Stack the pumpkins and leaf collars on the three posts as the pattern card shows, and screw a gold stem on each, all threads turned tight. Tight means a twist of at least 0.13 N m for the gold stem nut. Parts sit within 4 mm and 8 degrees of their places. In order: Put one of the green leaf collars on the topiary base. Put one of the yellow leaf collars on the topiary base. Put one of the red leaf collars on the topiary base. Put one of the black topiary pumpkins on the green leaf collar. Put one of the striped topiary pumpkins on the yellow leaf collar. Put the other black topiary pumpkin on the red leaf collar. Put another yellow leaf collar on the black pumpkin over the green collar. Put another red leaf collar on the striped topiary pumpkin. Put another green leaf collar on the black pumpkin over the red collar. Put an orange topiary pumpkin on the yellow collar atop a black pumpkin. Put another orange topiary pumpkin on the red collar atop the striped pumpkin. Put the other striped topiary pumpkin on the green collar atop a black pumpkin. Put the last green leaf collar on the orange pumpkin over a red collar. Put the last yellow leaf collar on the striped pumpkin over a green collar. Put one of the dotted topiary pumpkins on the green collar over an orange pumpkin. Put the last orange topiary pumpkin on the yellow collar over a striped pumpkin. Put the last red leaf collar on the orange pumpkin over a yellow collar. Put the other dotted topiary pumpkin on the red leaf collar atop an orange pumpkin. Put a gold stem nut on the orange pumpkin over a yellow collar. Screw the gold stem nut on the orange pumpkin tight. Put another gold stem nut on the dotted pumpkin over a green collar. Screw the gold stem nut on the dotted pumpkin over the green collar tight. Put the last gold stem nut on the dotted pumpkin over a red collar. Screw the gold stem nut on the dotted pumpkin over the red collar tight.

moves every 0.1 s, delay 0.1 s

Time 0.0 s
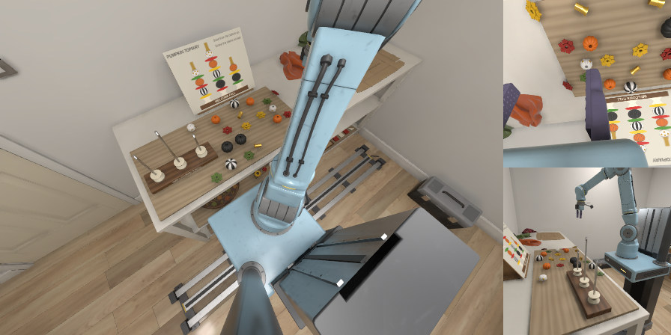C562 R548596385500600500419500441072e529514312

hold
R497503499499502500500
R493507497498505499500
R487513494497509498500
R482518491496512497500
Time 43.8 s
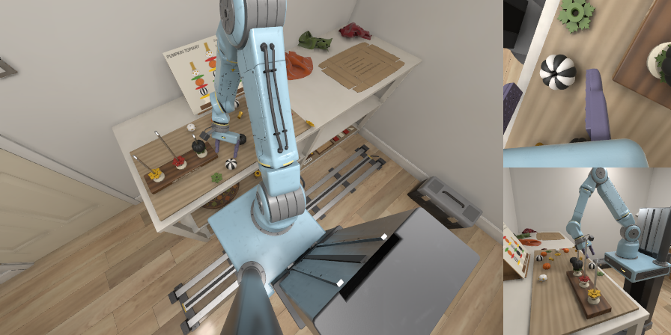C562 R466649345484584448404499528069e501533348

R502511497
R501504500
hold
hold
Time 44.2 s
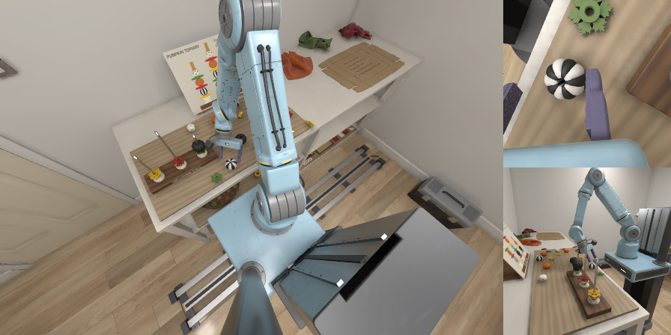C562 R468655343487584448403500525069e499536351

R500511500
R500521500
R499525500
R500523500
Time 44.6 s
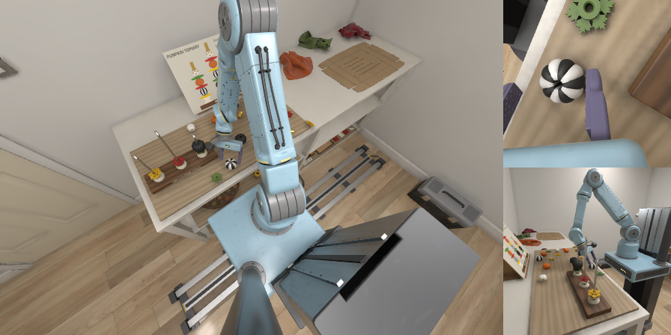C562 R468659343487584447403500524069e498540354

R502517499
R504511499500500500500
R505506499
R504503499
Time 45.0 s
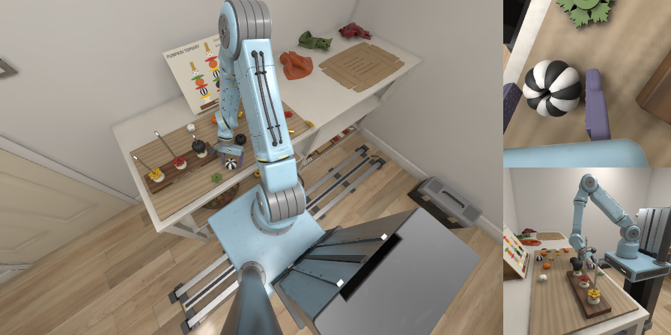C562 R469667342487584447403500524069e497546360

R503501499
hold
hold
R500500500500500500476
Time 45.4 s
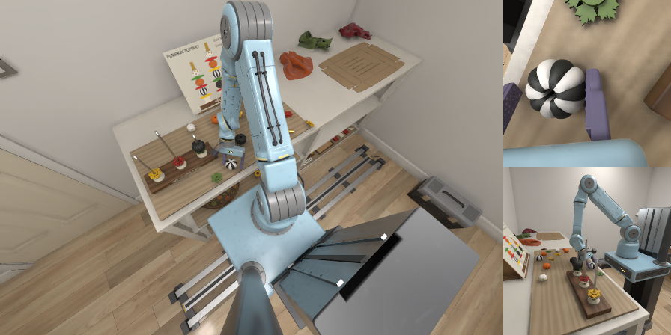C562 R470668342487584447403500524069e497546361

hold
hold
hold
hold
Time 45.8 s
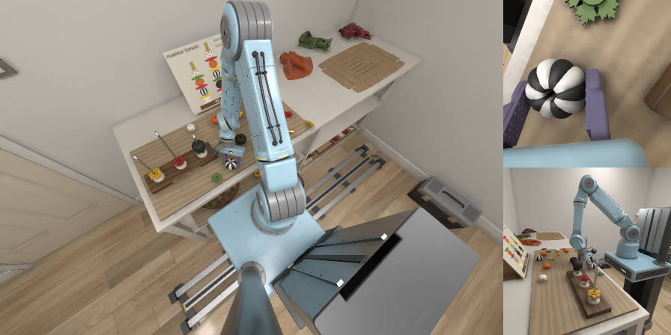C562 R470668342487584447403500524053e497546361

hold
hold
R500500500500500500490
hold
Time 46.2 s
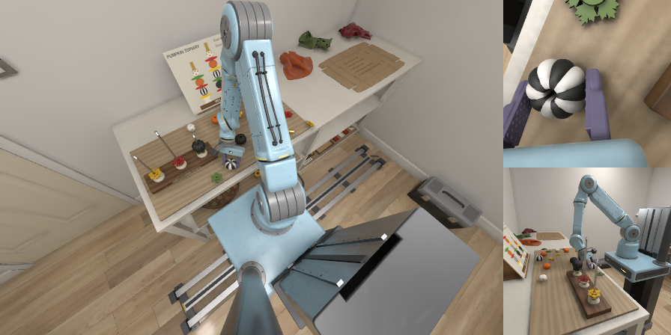C562 R470668342487584447403500524052e497546361

hold
hold
hold
R500490500e505493495
R499480499500499500500
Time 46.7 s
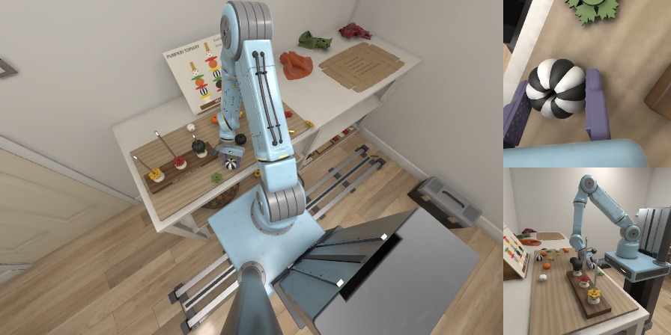C562 R470667342487584447403500524052e498545360

R495469497
R488462494500498500500
R480459490500496500500
R474460486500495500500
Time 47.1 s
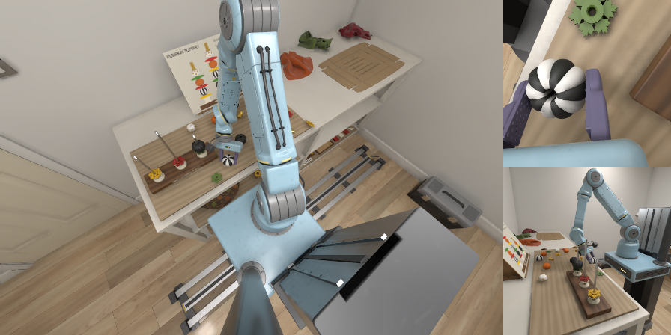C562 R467653340488584448402500522052e498534347

R469461484501495500500
R468461484501494500500
R468462485500494500500
R466463485500494500500
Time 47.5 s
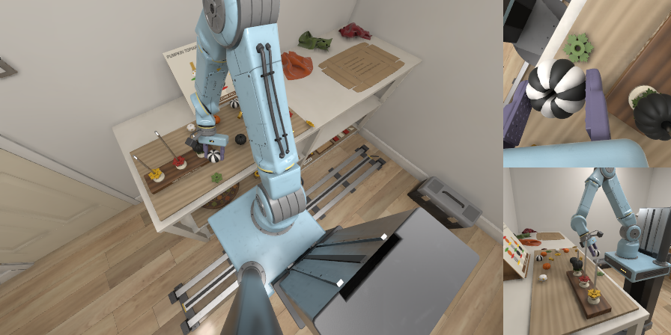C562 R456638335492585448401500515052e496526336

R465464485501494500500
R464466486501494500500
R461468487500494501500
R458471488499494501500
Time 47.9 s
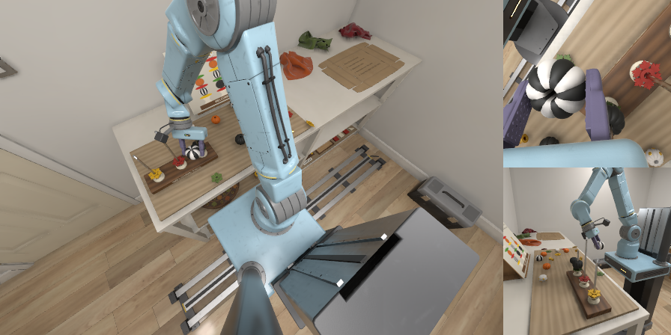C562 R441623328497586449400500506052e493522325

R456476490499494500500
R453481494499493500500
R450488499499492500500
R451496506499492500500
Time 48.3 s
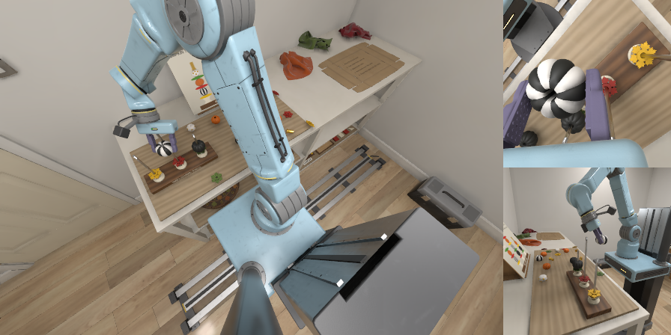C562 R419611324503585448400500495052e481527326

R455503512499492501500
R462507515499493501500
R471508514499494500500
R481507512499496500500
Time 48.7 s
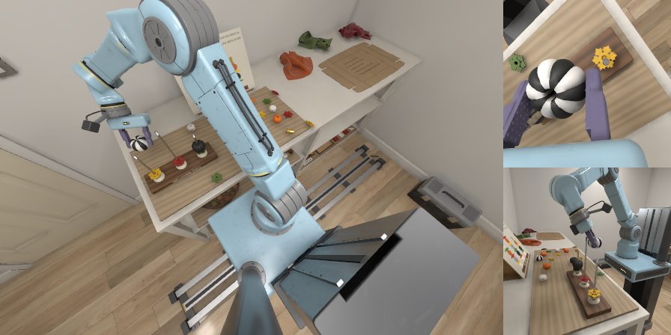C562 R403611328508584447401500484052e470537332

R491504507
hold
hold
R497500492e499501500
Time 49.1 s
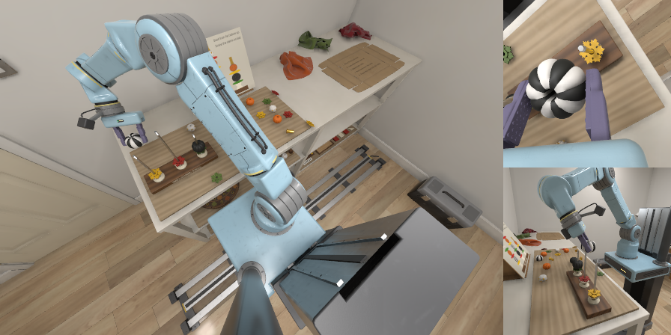C562 R397613331510584447402500481052e465542335

R493501485
R492501482
R493500483
R495501487
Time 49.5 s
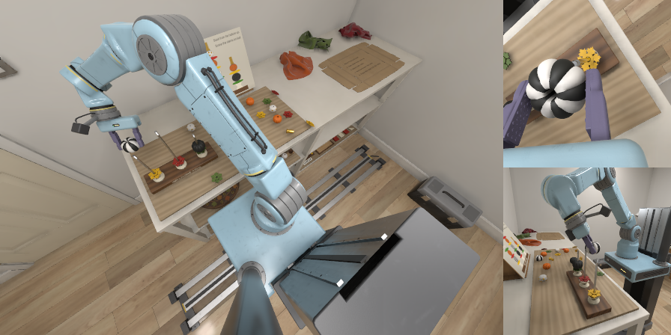C562 R395613325510584447402500481052e463542333

R497504493
R498506498
R499506500
R500508500
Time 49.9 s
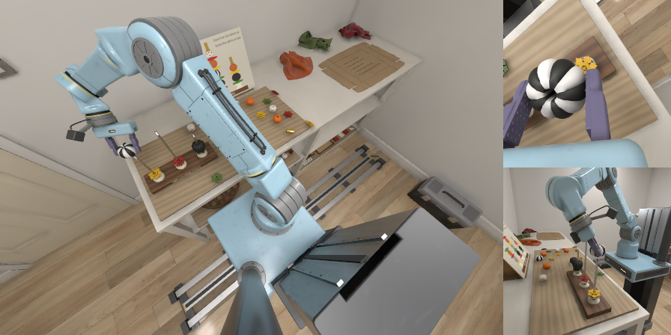C562 R394615322510584447402500481052e462542332

R501510500
R500512500
R500516500
R500526500
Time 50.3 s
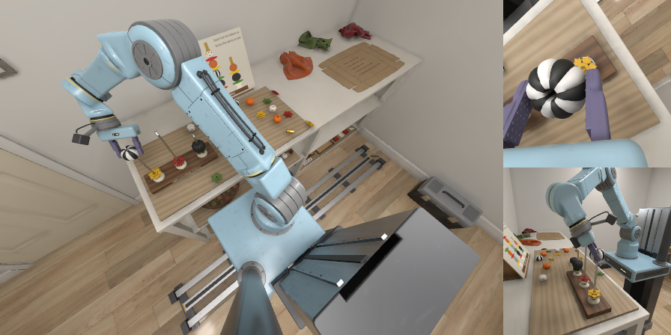C562 R394619322510584447402500481052e461544333

R500536500
R500541500
R500541500
R500541500
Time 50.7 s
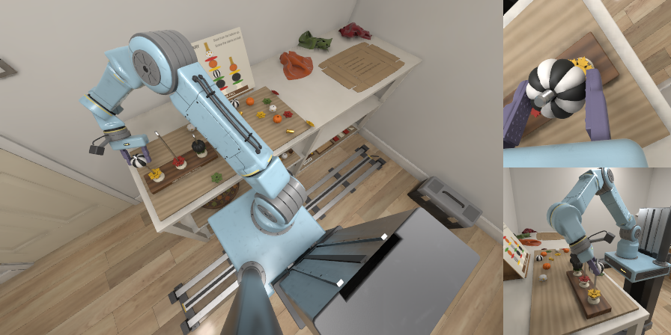C562 R394635322510584447402500481052e456551336

R500540500
R500530500
R500518500
R500510500
